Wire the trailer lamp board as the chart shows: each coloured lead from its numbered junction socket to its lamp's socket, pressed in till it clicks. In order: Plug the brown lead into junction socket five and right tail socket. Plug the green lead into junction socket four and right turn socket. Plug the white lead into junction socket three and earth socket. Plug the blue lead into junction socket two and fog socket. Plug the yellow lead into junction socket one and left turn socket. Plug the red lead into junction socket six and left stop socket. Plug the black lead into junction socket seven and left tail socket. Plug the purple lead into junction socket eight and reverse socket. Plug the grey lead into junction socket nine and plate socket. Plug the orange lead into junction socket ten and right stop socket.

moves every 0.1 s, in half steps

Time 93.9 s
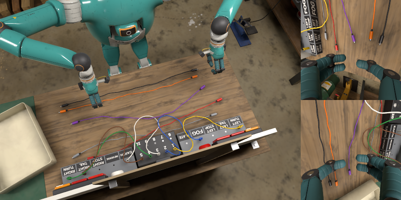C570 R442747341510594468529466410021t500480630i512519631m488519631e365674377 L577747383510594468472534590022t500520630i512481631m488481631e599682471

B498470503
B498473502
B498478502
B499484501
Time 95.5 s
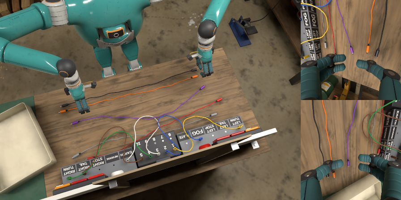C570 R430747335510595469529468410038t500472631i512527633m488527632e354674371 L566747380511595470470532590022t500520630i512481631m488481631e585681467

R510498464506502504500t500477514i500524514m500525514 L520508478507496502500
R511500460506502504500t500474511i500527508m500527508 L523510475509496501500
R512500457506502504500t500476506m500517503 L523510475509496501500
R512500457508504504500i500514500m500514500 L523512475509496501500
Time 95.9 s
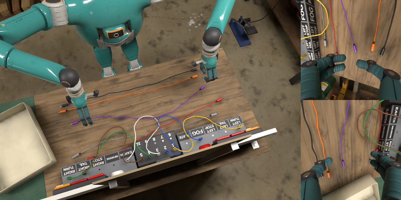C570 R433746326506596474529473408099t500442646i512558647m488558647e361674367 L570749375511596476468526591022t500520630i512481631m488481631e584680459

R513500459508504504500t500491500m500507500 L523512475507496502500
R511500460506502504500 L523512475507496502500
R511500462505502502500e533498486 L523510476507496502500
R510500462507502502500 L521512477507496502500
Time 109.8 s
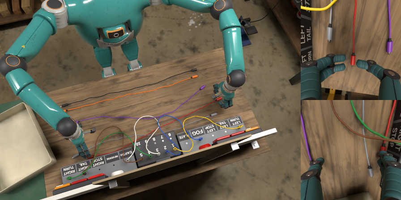C570 R426772301502600496530496405126t500425645i512575646m488574647e375692355 L590771354500600500456500590022t500520630i512481631m488481631e576691424

hold
Ri500493502
R497506503
R496506508i500493502
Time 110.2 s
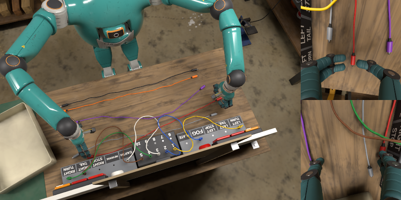C570 R426772301502600496530496405126t500425645i512575646m488574647e375692355 L590771354500600500456500590022t500520630i512481631m488481631e576691424

R495506510
R496508512
R495506510
R496502506
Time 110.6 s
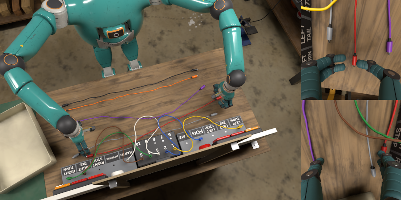C570 R425772303501600497530496405126t500425645i512570648m488574647e373692355 L590771354500600500456500590022t500520630i512481631m488481631e576691424

R498494501i500501500
R501488497i500504499
R504488492i500505499
R505492485i500503499
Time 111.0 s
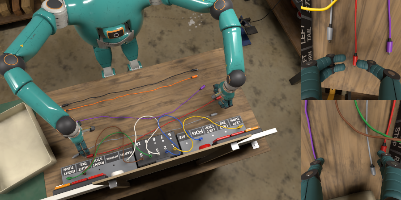C570 R425770302501600498530498404126t500425645i512572647m488574647e374691355 L590771354500600500456500590022t500520630i512481631m488481631e576691424

R507498478
R507502478
R505502485
R502502493
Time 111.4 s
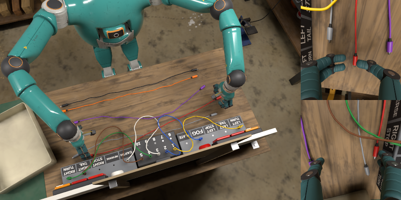C570 R426770298501600498530498404126t500425645i512574647m488574647e378693354 L590771354500600500456500590022t500520630i512481631m488481631e576691424

hold
hold
R500500500
hold
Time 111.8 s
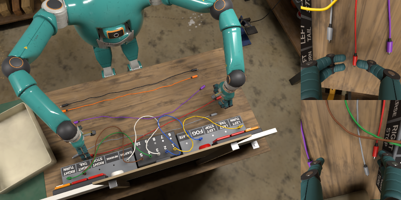C570 R426770298501600498530498404126t500425645i512574647m488574647e378693354 L590771354500600500456500590022t500520630i512481631m488481631e576691424

hold
R499498498
hold
hold
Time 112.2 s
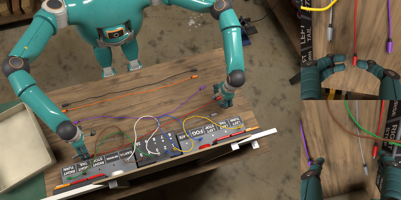C570 R426770298501600498530498404126t500425645i512574647m488574647e378693354 L590771354500600500456500590022t500520630i512481631m488481631e576691424

hold
hold
hold
hold
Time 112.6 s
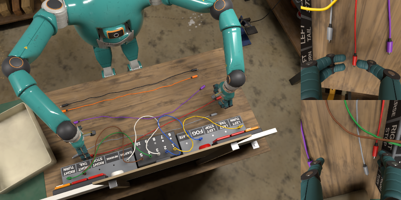C570 R426770298501600498530498404126t500425645i512574647m488574647e378693354 L590771354500600500456500590022t500520630i512481631m488481631e576691424

hold
hold
hold
hold
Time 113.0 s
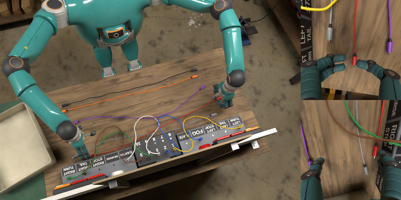C570 R426770298501600498530498404126t500425645i512574647m488574647e378693354 L590771354500600500456500590022t500520630i512481631m488481631e576691424

hold
hold
hold
hold
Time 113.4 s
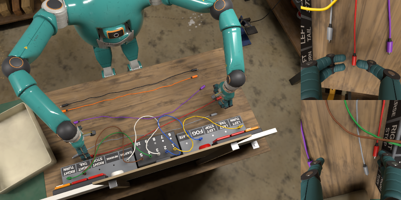C570 R426770298501600498530498404126t500425645i512574647m488574647e378693354 L590771354500600500456500590022t500520630i512481631m488481631e576691424

hold
hold
hold
hold
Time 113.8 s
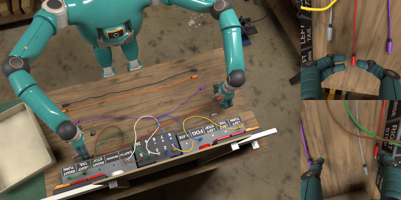C570 R426770298501600498530498404126t500425645i512574647m488574647e378693354 L590771354500600500456500590022t500520630i512481631m488481631e576691424

hold
hold
hold
hold
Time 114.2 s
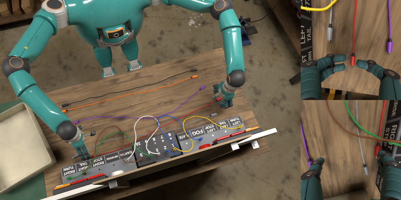C570 R426770298501600498530498404126t500425645i512574647m488574647e378693354 L590771354500600500456500590022t500520630i512481631m488481631e576691424

hold
hold
hold
hold
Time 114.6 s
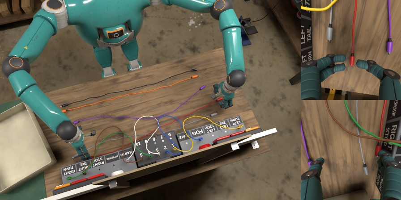C570 R426770298501600498530498404126t500425645i512574647m488574647e378693354 L590771354500600500456500590022t500520630i512481631m488481631e576691424

hold
hold
hold
hold
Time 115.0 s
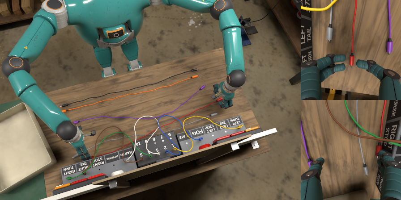C570 R426770298501600498530498404126t500425645i512574647m488574647e378693354 L590771354500600500456500590022t500520630i512481631m488481631e576691424

hold
hold
hold
hold
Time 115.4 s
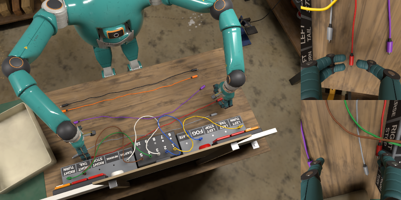C570 R426770298501600498530498404126t500425645i512574647m488574647e378693354 L590771354500600500456500590022t500520630i512481631m488481631e576691424

hold
hold
hold
R501504497498500501500
